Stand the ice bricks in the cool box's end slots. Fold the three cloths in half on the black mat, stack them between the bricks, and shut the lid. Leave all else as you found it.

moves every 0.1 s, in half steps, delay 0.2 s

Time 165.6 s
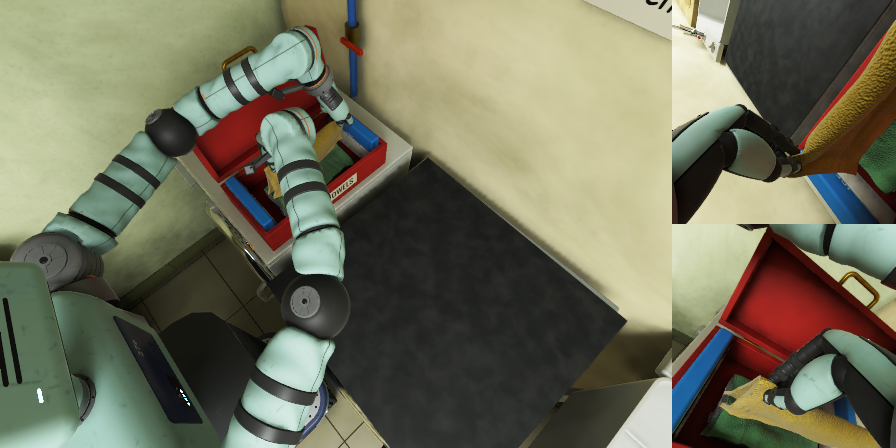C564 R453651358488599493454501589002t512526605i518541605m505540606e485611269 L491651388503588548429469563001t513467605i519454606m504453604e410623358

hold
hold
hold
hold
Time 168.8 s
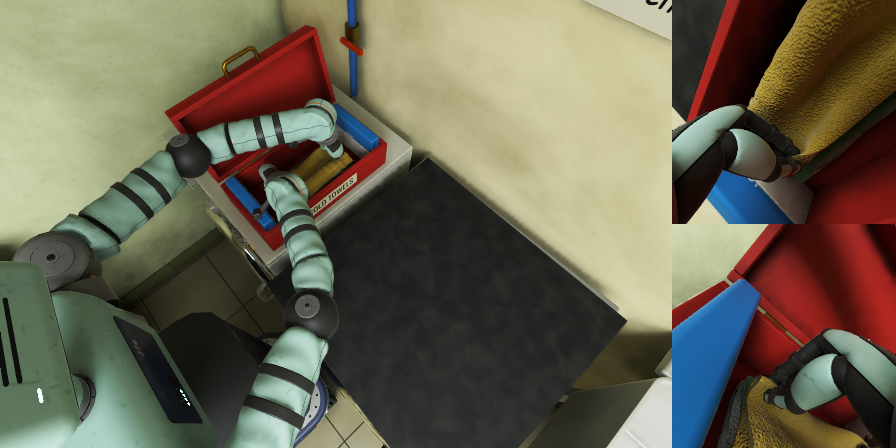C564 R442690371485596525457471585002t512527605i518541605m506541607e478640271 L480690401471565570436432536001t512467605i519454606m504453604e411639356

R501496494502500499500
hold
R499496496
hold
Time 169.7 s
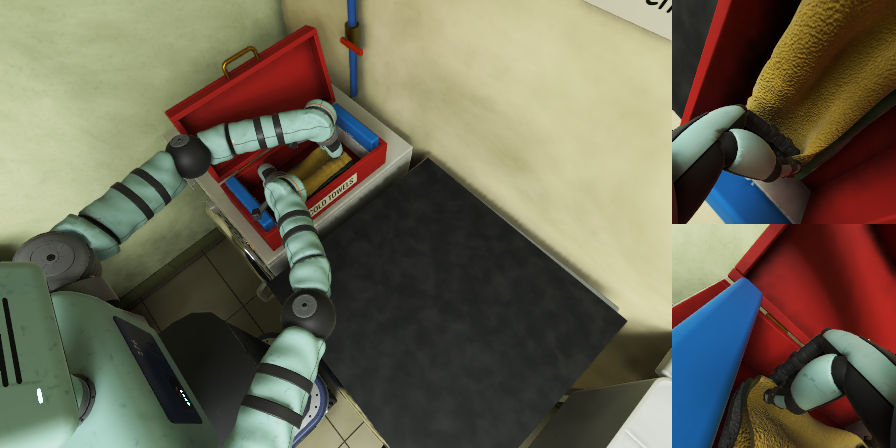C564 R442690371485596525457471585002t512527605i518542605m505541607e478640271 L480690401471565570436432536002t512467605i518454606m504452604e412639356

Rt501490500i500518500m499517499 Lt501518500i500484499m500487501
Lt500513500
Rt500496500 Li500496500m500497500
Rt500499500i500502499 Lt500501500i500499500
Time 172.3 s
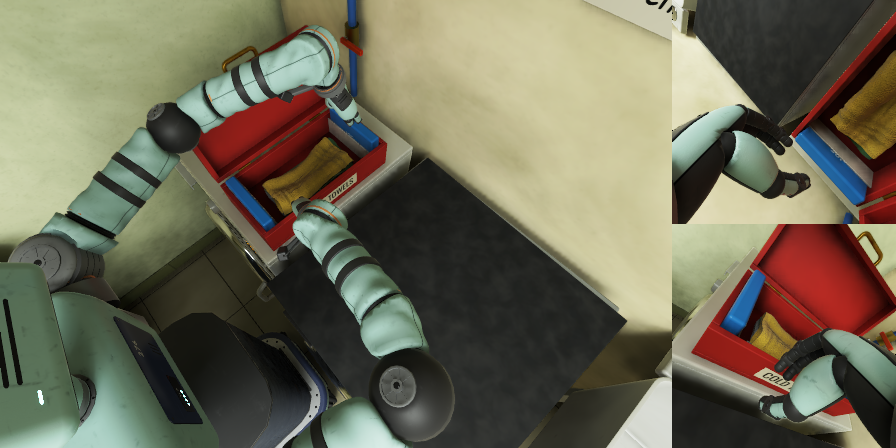C564 R475669324499600502464498593030t513518605i518560605m503561605e515599237 L493638385486575565429447546034t513484605i518437605m504437605e417614353

R554506412497510499500 L454418493492502503500
R554514412497510499500 L444424497491502504500
R552512416499510498500 L441424502491502504500
R543512429498508501500 L436440510489502502500
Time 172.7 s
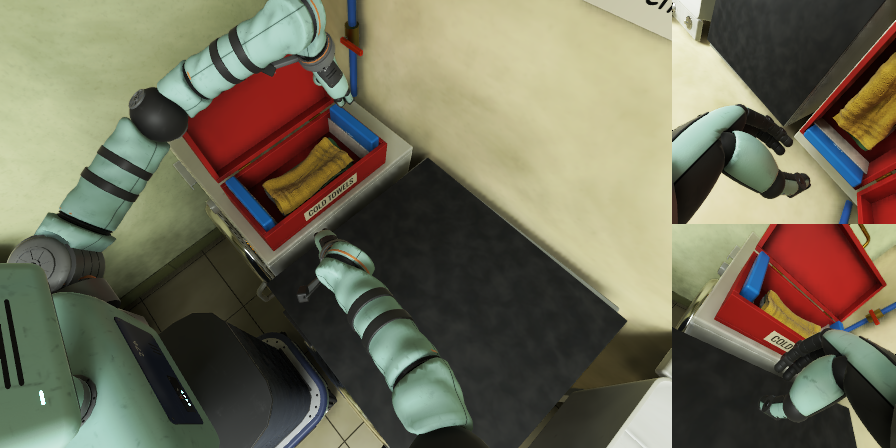C564 R487670305500600501471499596030t513518605i518560605m503561605e521597218 L485621383487577563430448549034t513484605i518437605m504437605e412603353

R534510443498508501500 L429458517490502500500
R521504464 L421480530491502497500
R509500482 L415498542491504494500
R500500493 L410512549492504491500
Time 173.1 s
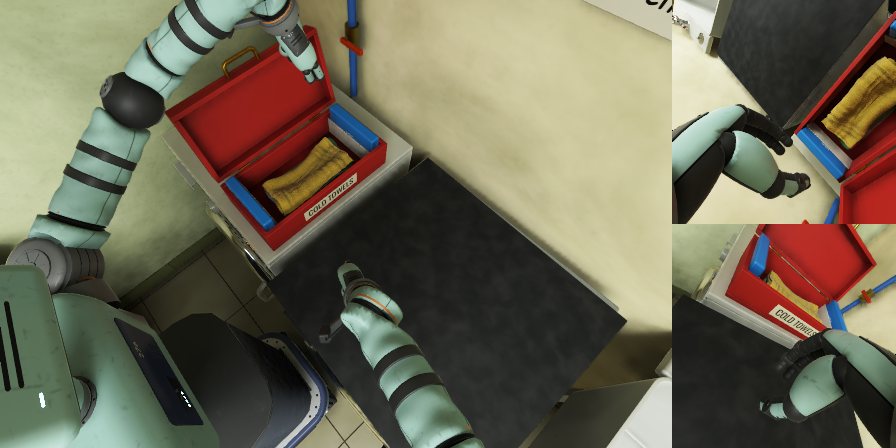C564 R496672291500600501477499597030t513518605i518560605m503561605e524598204 L471610386488581557431451554034t513484605i518437605m504437605e401599357

L410518552492504491500
R499498498 L414520552492504491500
L422522549494502492500
L433522548497502495500
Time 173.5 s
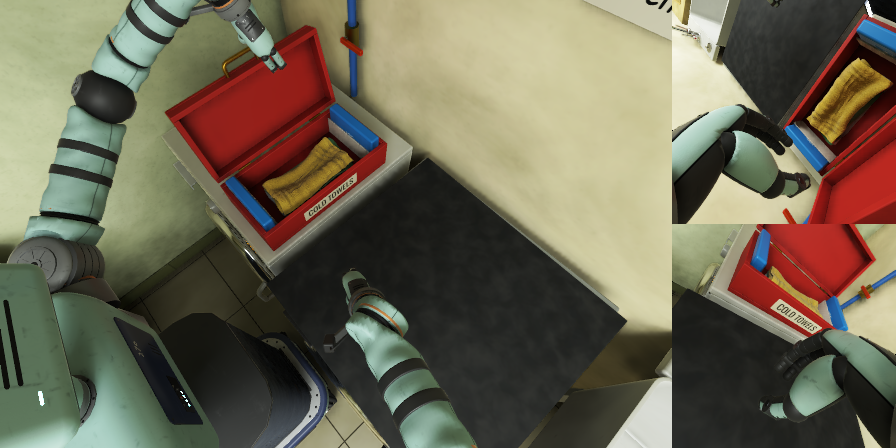C564 R497673289500600500477500597030t513518605i518560605m503561605e524599203 L452613397495585552430460559034t513484605i518437605m504437605e384604363

L445520547496502498500
L459520543
L472518536
L483510524
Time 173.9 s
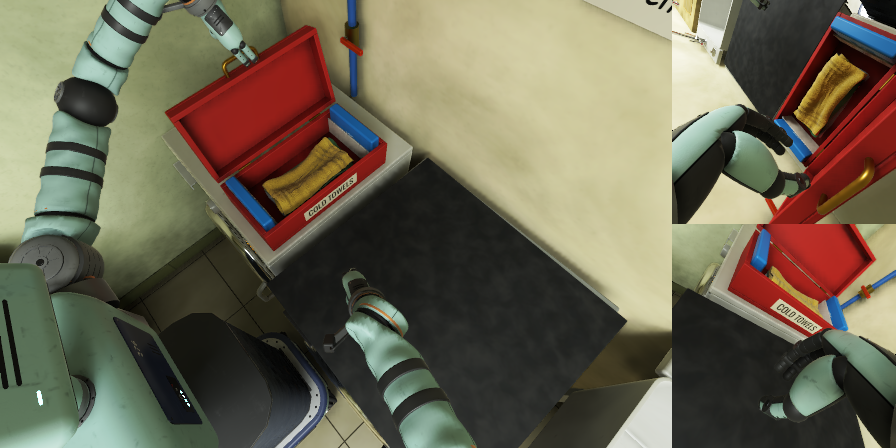C564 R497672289500600500477500597030t513518605i518560605m503561605e524599203 L439618408499587549430465562034t513484605i518437605m504437605e376608364

L489504512
L493500505
hold
hold
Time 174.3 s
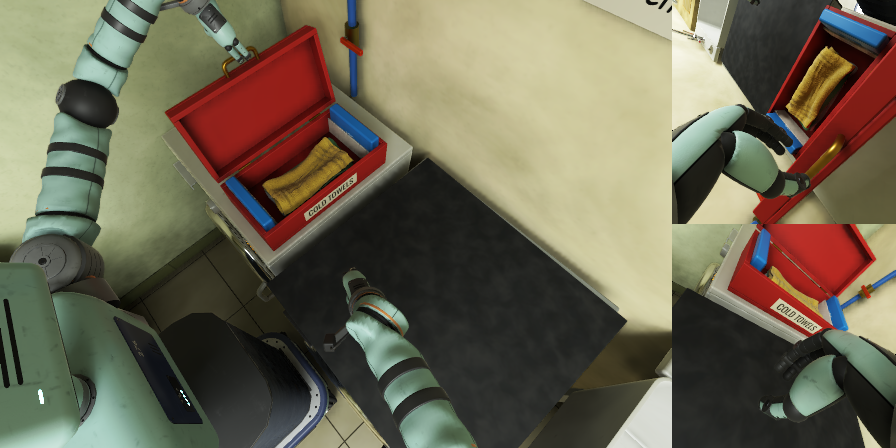C564 R497673289500600500477500597030t513518605i518560605m503561605e524599203 L435621413499587549430465562034t513484605i518437605m504437605e376609364

hold
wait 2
R497498499
hold
hold
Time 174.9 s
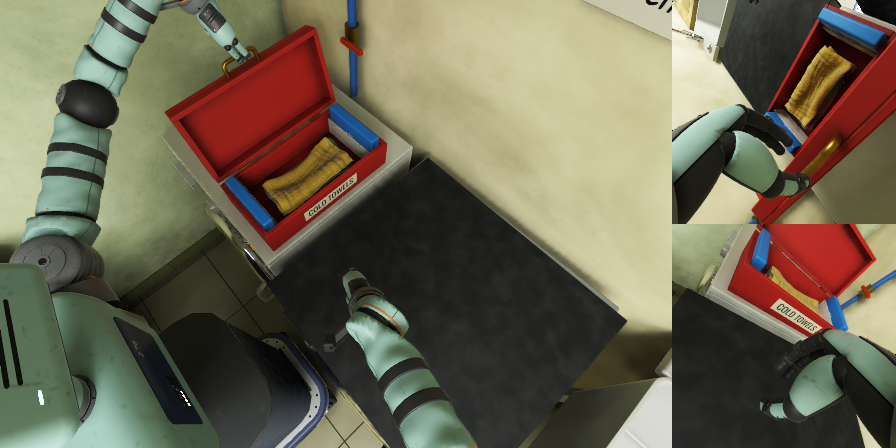C564 R497673289500600500477500597030t513518605i518560605m503561605e524599203 L435621413499587549430464562034t513484605i518437605m504437605e376609364

hold
L499500498t500494500i500504500m500505500
L498506501
L499514506t500494500i500504500m500505500
L497520509t500495500i500504500m500505500
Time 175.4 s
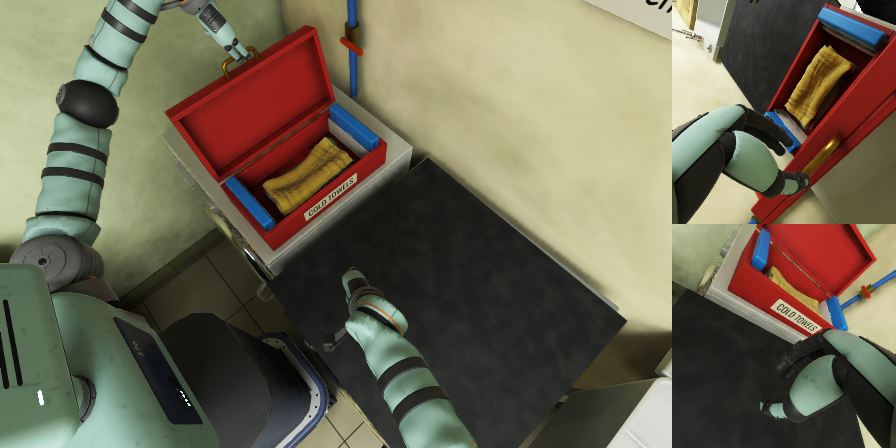C564 R497673290500600500477500597030t513518605i518560605m503561605e524599203 L435622414499587549430464561027t513480605i518440605m504441605e376610364

L497522509t500495500i500504500m500505500
L497522509t500496500i500504500m500505500
L497516507t500495500i500504500m500506500
L499508503t500495500i500504500m500506500
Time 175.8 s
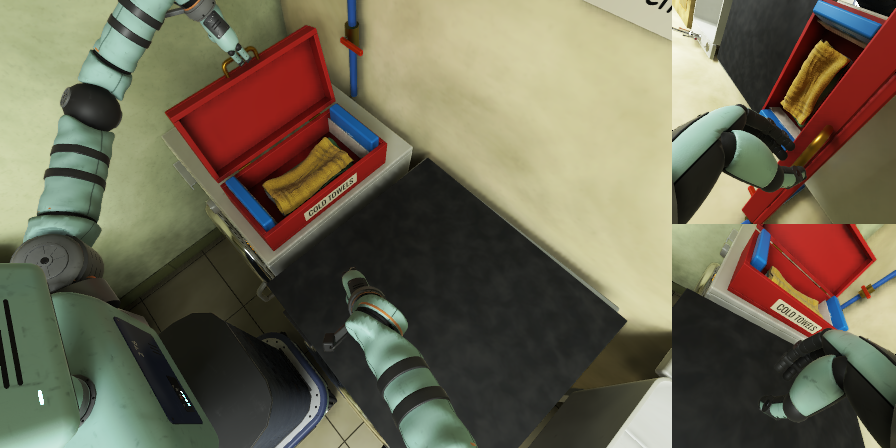C564 R497673290500600500477500597030t513518605i518560605m503561605e524599203 L435628417499587549430464561016t513474605i518445605m504447605e376612365

L499502498t500495500i500504500m500506500
Lt500500499i500505500m500506500
Li500505500m500501499
Li500505500
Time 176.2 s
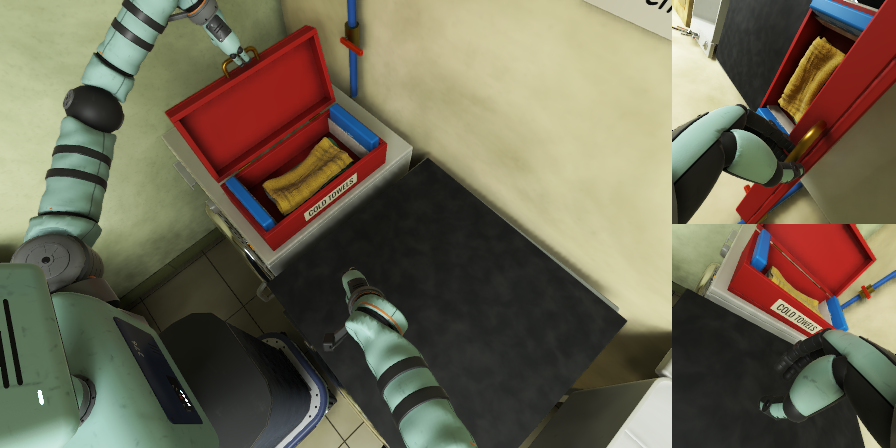C564 R497673290500600500477500597030t513518605i518560605m503561605e524599203 L435629418499587549430464562008t513472605i518450605m504452606e376613365

Li500505500
L499496496i500505500
L505492489502498499500t500498499i500501499
L514490481503498501500t501493498i500503498m500503499
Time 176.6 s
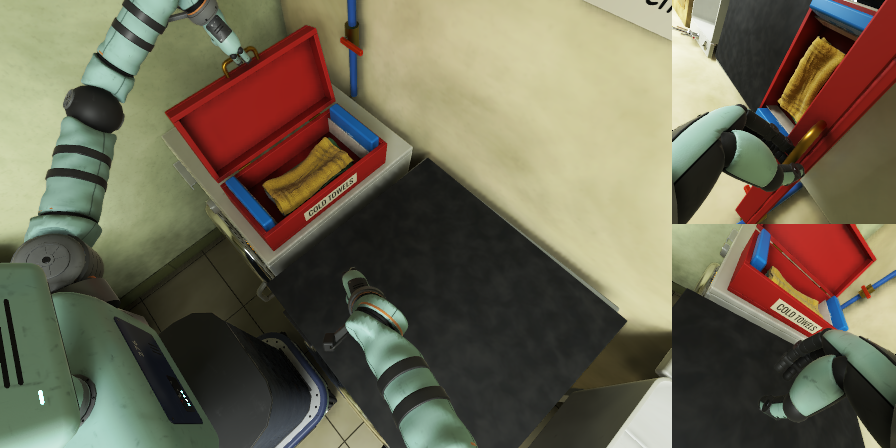C564 R497673290500600500477500597030t513518605i518560605m503561605e524599203 L435629418499587549430464562007t513473604i518455606m504452605e376613365

L528488466503498505500
L539486454505498507500t501493499i499503499m500504499
L550486442505496507500t500493498
L555490436506496508500t500493498i500503499m500504498
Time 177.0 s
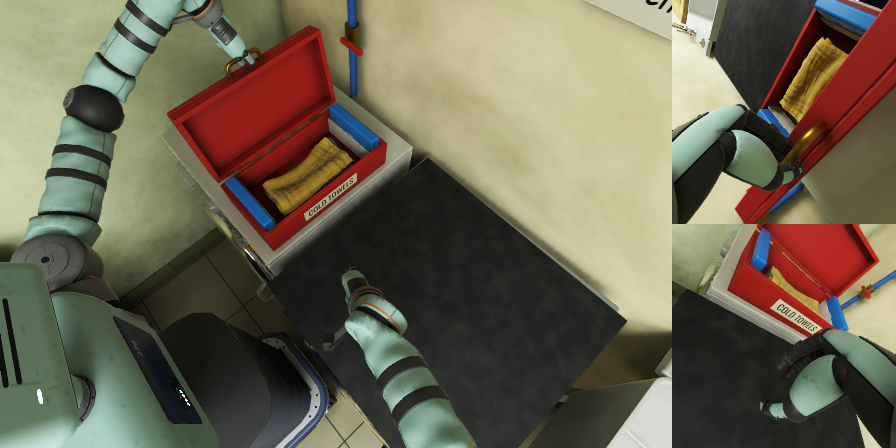C564 R497673290500600500477500597030t513518605i518560605m503561605e524599203 L440628412496586551430461559002t513470603i518458604m504453605e377612365

L557494434507496510500t500494498
L557500434504498509500t500494498i500504498m500504498
L557508434504498509500t501493498m500502499
L557514434507496510500t501492497i499504498m500502499
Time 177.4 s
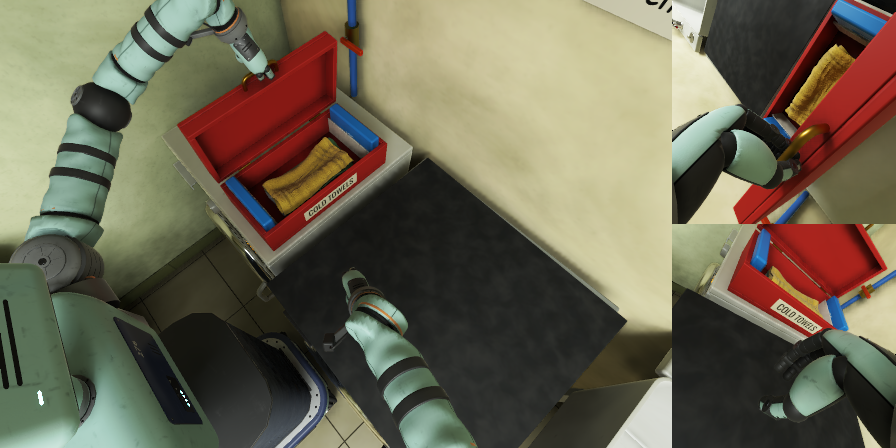C564 R497673290500600500477500597030t513518605i518560605m503561605e524599203 L452627398488583555431453555000t513467603i518459604m503455604e384611364

L555520436507496510500m500502499
L554526437506496508500t501492497i500505498
L550532439506498508500i500505498
L547536441506498508500
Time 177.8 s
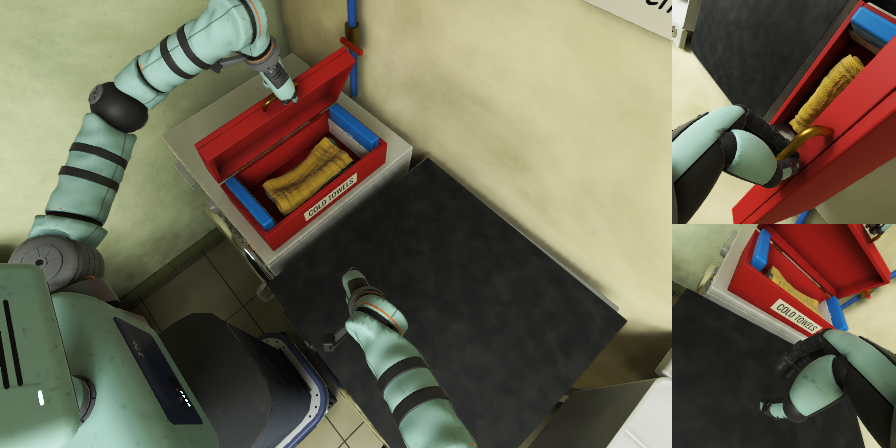C564 R497673289500600500477500597030t513518605i518560605m503561605e524599203 L464632384480579558433445551000t513465602i517458604m503456604e393611363

L546542444506498508500
L544548448506496508500i499506498m500503499
L541552450507496510500
L538558452507498510500
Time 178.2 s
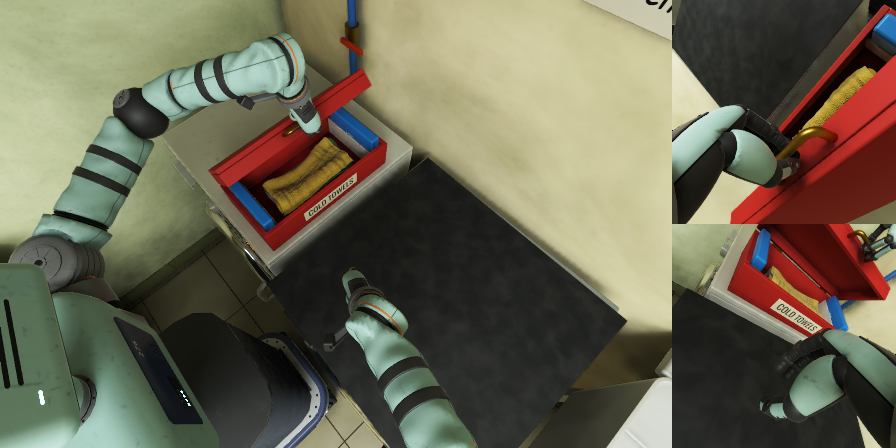C564 R497673290500600500477500597030t513518605i518560605m503561605e524599203 L475642373473574561436438546000t513465602i518458604m503456604e404613360

L536562456506498508500i499507497
L532564461506498508500
L527564465506498508500
L523564470506498508500
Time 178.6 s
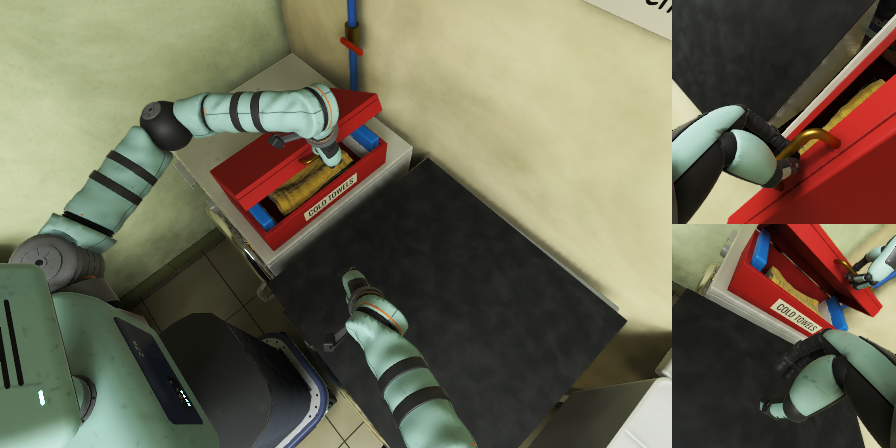C564 R497673290500600500477500597030t513518605i518560605m503561605e524599203 L482657364466569564441431542000t512465602i517458604m503457604e414619356

L517558476505498507500
L514548481503498505500
L510540486503498505500
L507532488502500503500
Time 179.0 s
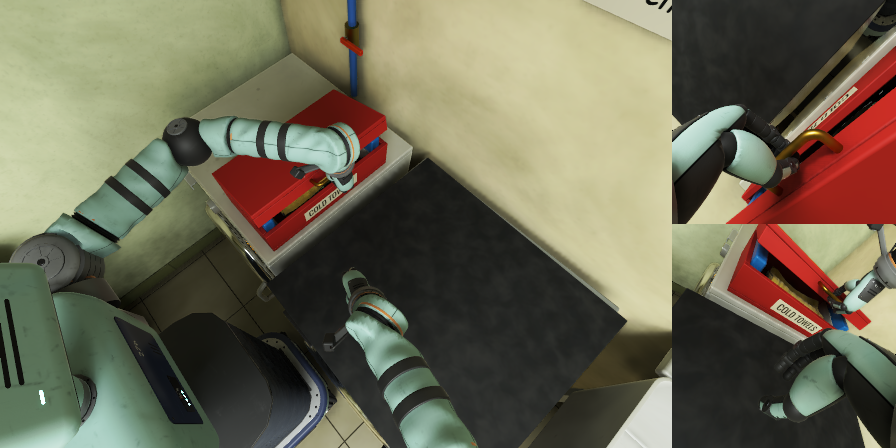C564 R497673290500600500477500597030t513518605i518560605m503561605e524598203 L486670359461564566444426538000t512465602i517458604m503457604e420625352

L503524491502500503500m500501500
L503520493
L501518494501500502500t502492498
L501516494501500502500
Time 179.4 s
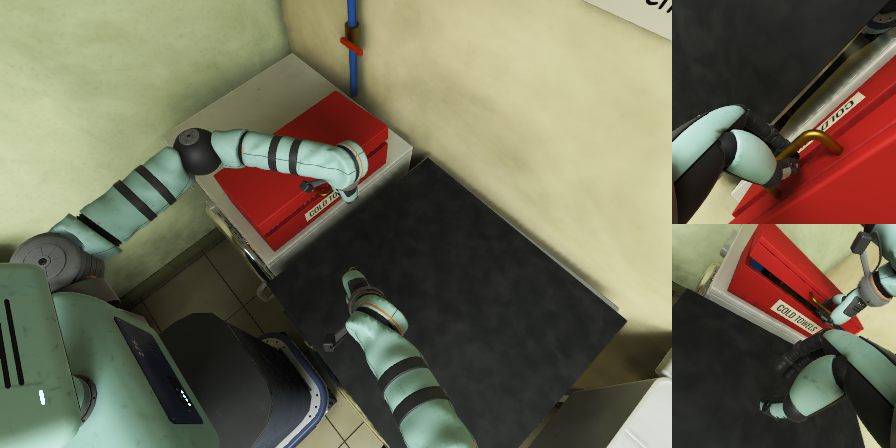C564 R497673290500600500477500597030t513518605i518560605m503561605e524598203 L487677358459562567446424537000t512465602i517458604m503457604e423629349

L501514494501500502500i500508497
L501510494t502491497m501502499
L501502497
L498502497t502490496
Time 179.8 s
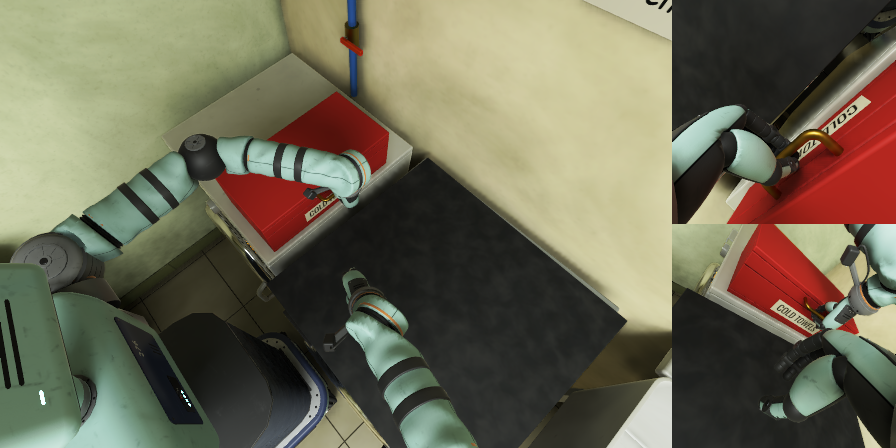C564 R497673289500600500477500597030t513518605i518560605m503561605e524599203 L488681357458560568447423536000t512465603i517458605m503457604e424631348

Lt502489496m500501500
L499500498m500502499
Li500506498
L499500498501500502500
hold
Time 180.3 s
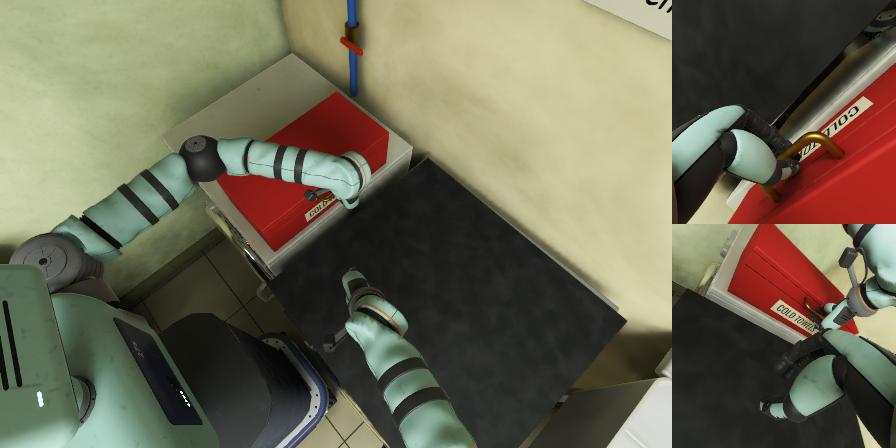C564 R497673289500600500477500597030t513518605i518560605m503561605e524599203 L488682357458560568447423536000t512467603i517460604m504459604e424632348

hold
Lt502491497i499504498
Lt501497499i499501499m500501500
Lt500501500i500499500m500499500
L497498499t500501500i500498500m500498500
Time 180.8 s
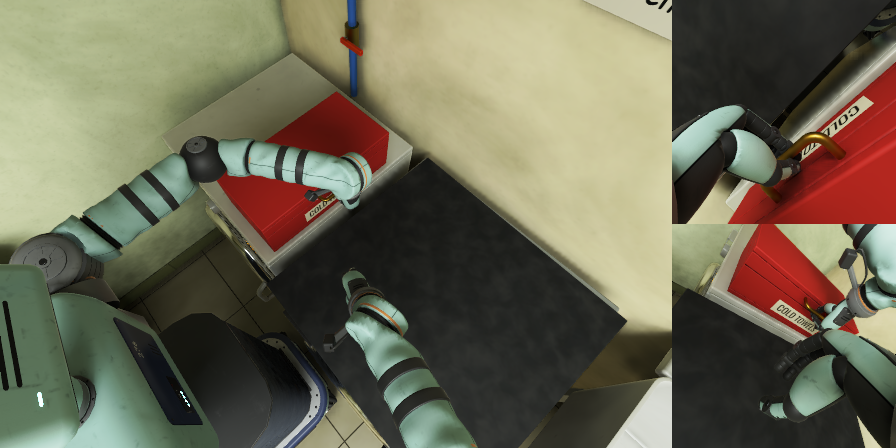C564 R497673289500600500477500597030t513518605i518560605m503561605e524599203 L488682357458560568447423535000t512467604i518460604m504459604e425632348

Lt500501500i501498500m500497500
Lt500501499i501497500m500497500
R497496499 Lt500505500i501492501m500492501
Lt501511500i500487501m500488501
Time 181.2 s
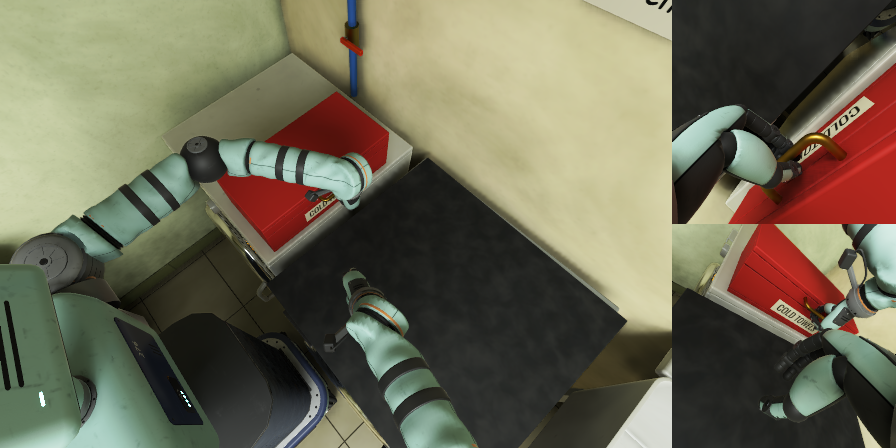C564 R497673289500600500477500597030t513518605i518560605m503561605e524599203 L488682357458560568448423535000t512470604i518458604m504457604e425632348

Lt501509501i499488501
Lt501504500m500493501
hold
Lt500499500
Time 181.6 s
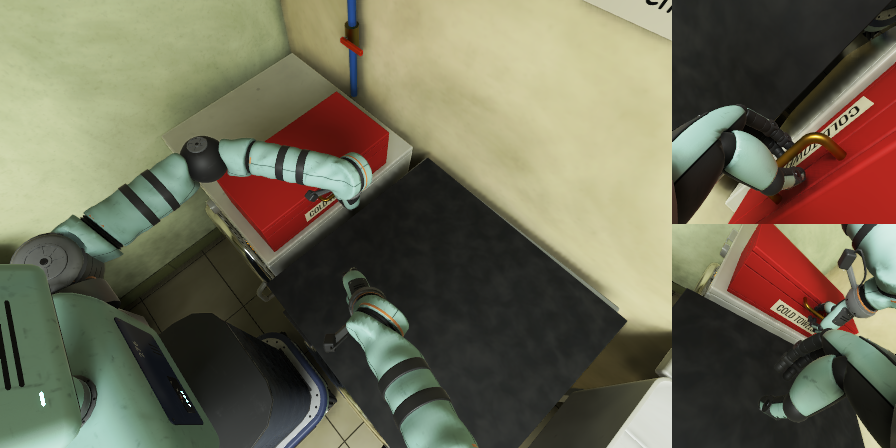C564 R497672289500600500477500597030t513518605i518560605m503561605e524598203 L488682357458560568448423535021t512479604i518446605m504446605e425632348

hold
L499494496
L502490492
L505486487
L509480482
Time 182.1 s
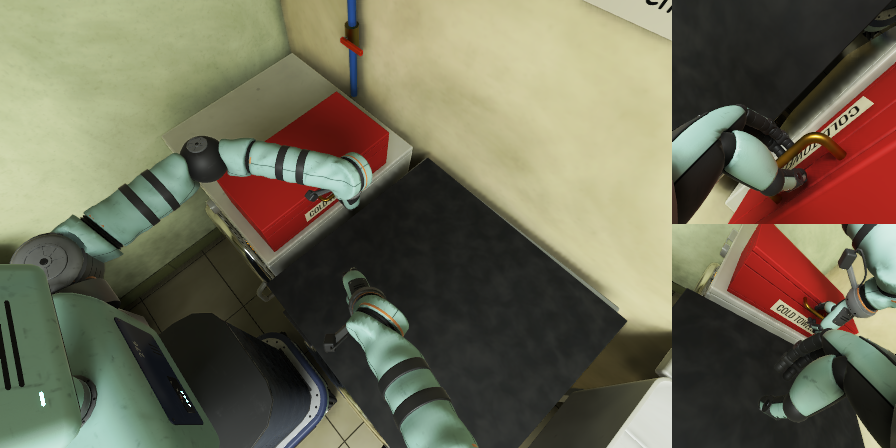C564 R497672289500600500477500597030t513518605i518560605m503561605e524598203 L488682357458560568448423535022t512478604i518444605m504444605e425631348

L512466475
L514454471
L515440468
L516432467
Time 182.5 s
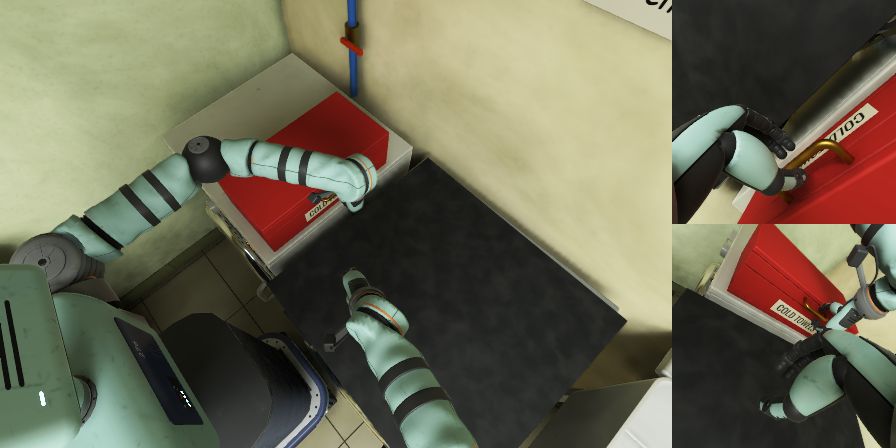C564 R497672289500600500477500597030t513518605i518560605m503561605e524598203 L491676353458560568448422535022t512478604i518444605m504444605e428627345

L516432470
L514438474
L509454482
L502470489
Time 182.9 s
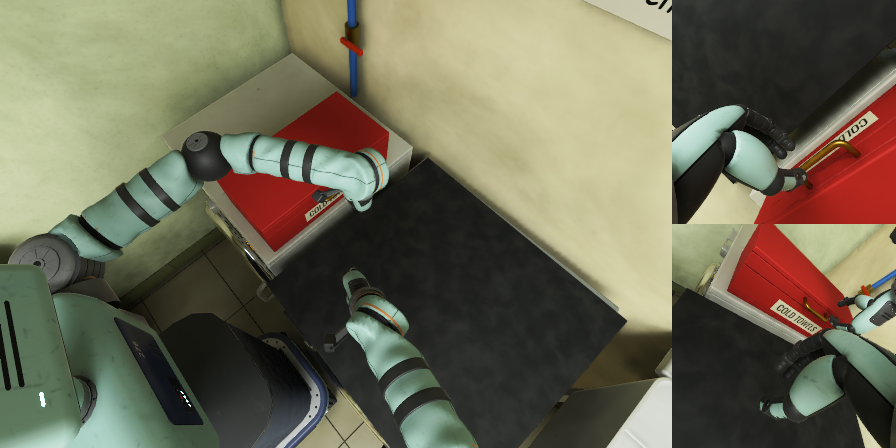C564 R497672289500600500477500597030t513518605i518560605m503561605e524598203 L495663346458560568448423535022t512478604i518444605m504444605e433619340

L498484494
hold
hold
L497498499
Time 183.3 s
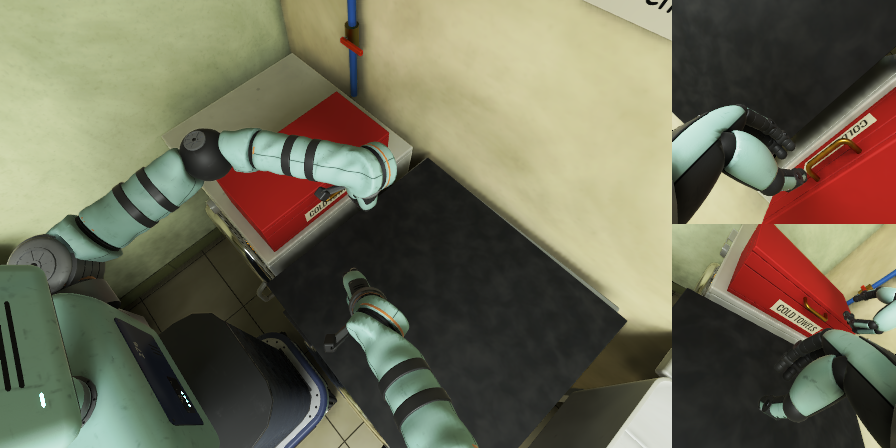C564 R497672289500600500477500597030t513518605i518560605m503561605e524598203 L497657344458560568448423535022t512478604i518444605m504444605e434616339

hold
hold
hold
hold
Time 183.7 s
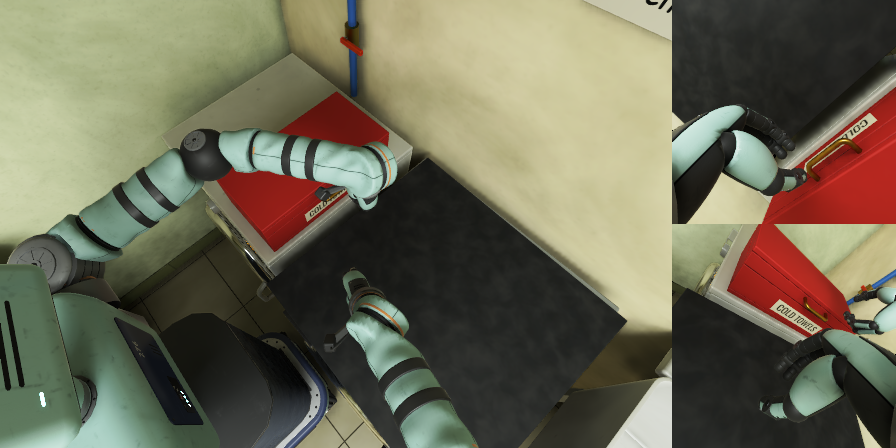C564 R497672289500600500477500597030t513518605i518560605m503561605e524598203 L497657344458560568448422535022t512478604i518444605m504444605e434616339

hold
hold
hold
hold
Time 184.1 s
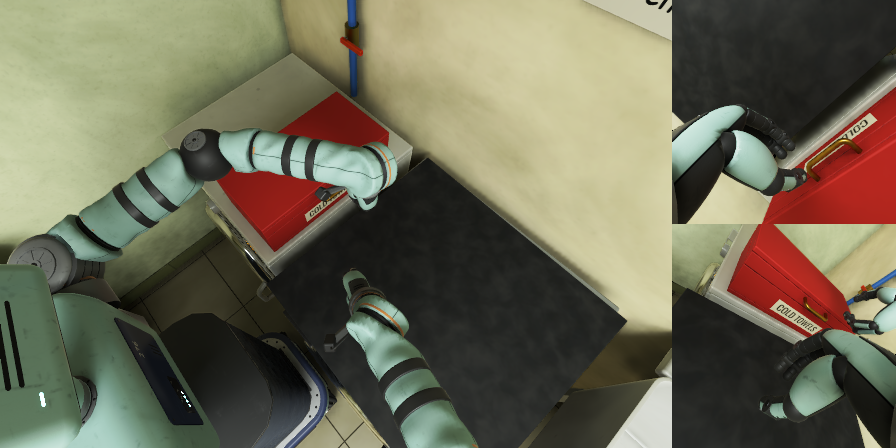C564 R497672289500600500477500597030t513518605i518560605m503561605e524598203 L497657344458560568448422535022t512478604i518444605m504444605e434616339

done
